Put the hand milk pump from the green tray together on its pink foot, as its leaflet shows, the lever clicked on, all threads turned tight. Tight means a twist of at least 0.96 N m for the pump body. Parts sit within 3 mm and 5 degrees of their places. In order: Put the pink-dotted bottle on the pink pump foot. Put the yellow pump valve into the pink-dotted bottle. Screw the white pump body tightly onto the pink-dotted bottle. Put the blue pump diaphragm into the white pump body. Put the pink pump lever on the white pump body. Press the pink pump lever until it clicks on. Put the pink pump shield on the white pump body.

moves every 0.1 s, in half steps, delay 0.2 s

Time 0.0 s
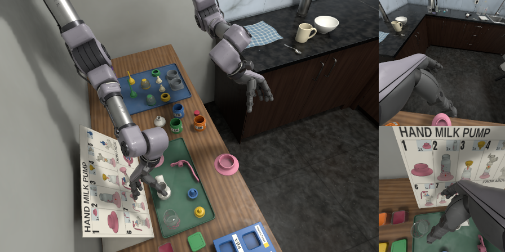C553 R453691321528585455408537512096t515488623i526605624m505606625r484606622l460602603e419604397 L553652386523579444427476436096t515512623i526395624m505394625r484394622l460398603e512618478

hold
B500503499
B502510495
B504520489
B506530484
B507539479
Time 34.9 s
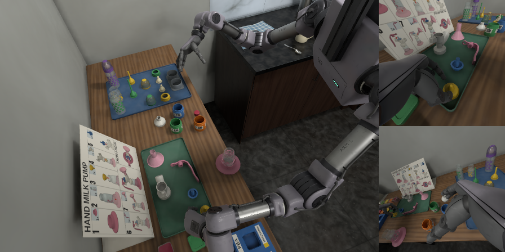C553 R493669467519557420402519490096t515488623i526605624m505606625r484606622l460602603e581676514 L496727314520587546595493471021t520481623i522433624m505456567r488459559l473461555e583679316

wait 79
L504504502
L501494502500500500500i500499500m500500501r500500501
L503490500500506500500t496500501i501496501m500500504r500501504l500501503
L503486500498514501500t497501501i500493501m500500506r500501506l500501504
L507488502500522503500t499502501i501493501m500500506r500501505l500501504
L509492505500528503500
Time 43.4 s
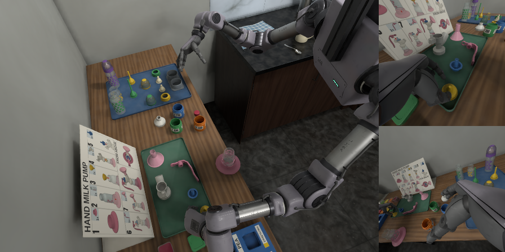C553 R493669468519557420402519490096t515488623i526605624m505606625r484606622l460602603e581676514 L497725315522587545594492468022t516481624i523430625m505457570r489460562l473462556e582678316

L511494507498532501500
L509494508498532501500
L507496505501524502500
L505498503500516500500
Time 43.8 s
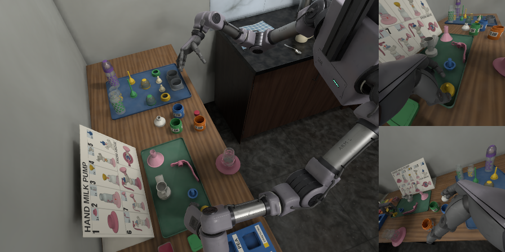C553 R493669468519557420402519490096t515488623i526605624m505606625r484606622l460602603e581676514 L499723316530587538585493448027t515483625i523425626m505457574r489460566l473463559e576674317

L504500502
L501500502500502500500
hold
hold
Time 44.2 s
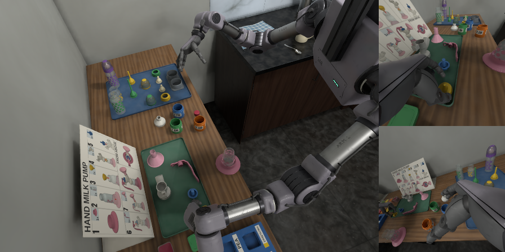C553 R493669468519557420402519490096t515488623i526605624m505606625r484606622l460602603e581676514 L500723316533587535580494440027t515483625i523425626m505457574r489460566l473463559e574672317

L500510497
L499518496
L500520497
L500520497
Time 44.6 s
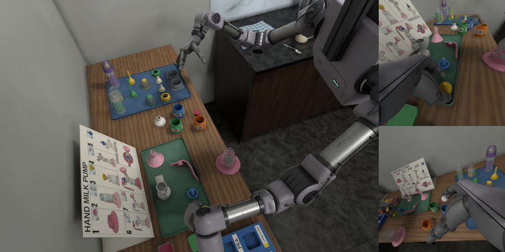C553 R493669468519557420402519490096t515488623i526605624m505606625r484606622l460602603e581676514 L500725316533587536580494440027t515483625i523425626m505457574r489460566l473463559e573671317

L500516500
L500510500
hold
hold
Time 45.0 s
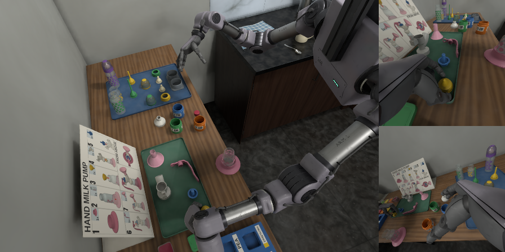C553 R493669468519557420402519490096t515488623i526605624m505606625r484606622l460602603e581676514 L500728316533587536580494440027t516483625i523425626m505457574r489460566l473463559e572670318

Lt499496500i500502500
Lt499493500i499505500
Li499509500
Lt499494500i499505500
Lt499494500i500506500
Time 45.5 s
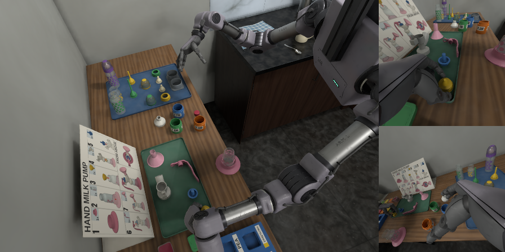C553 R493669467519557420402519490096t515488623i526605624m505606625r484606622l460602603e581676514 L500728315533587535580494440021t516479625i523430626m505457574r489460566l473463559e572670318

Lt499495499i500503499
Lt499491498i499507498m500500498r500500499l500500499
Lt500487497i499511497m500500497r500500497l500500497
Lt500486497i499511497m500500497
Li499512497m500500497r500500497l500500498
